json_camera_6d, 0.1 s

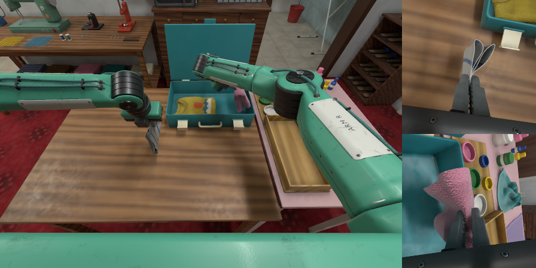R 169 -219 796, 76 21 61, 62 -49 -61, 9. L -176 -37 609, 0 31 95, 100 0 0, 3. Base. Head 0 52. Camera 635, 0 -62 -79
{"right": {"position": [0.169, -0.219, 0.796], "rotation": [-0.168, -0.849, 0.501, 0.624, -0.485, -0.613], "gripper": 0.009}, "left": {"position": [-0.176, -0.037, 0.609], "rotation": [-0.002, -0.949, 0.315, 1.000, 0.000, 0.005], "gripper": 0.003}, "base": [0.000, 0.000, 0.000], "head": [0.001, 0.901]}

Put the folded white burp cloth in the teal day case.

{"right": {"position": [0.178, -0.213, 0.804], "rotation": [-0.167, -0.849, 0.501, 0.621, -0.486, -0.615], "gripper": 0.005}, "left": {"position": [-0.176, -0.037, 0.609], "rotation": [-0.002, -0.949, 0.314, 1.000, 0.000, 0.006], "gripper": 0.000}, "base": [0.000, 0.000, 0.000], "head": [0.001, 0.901]}
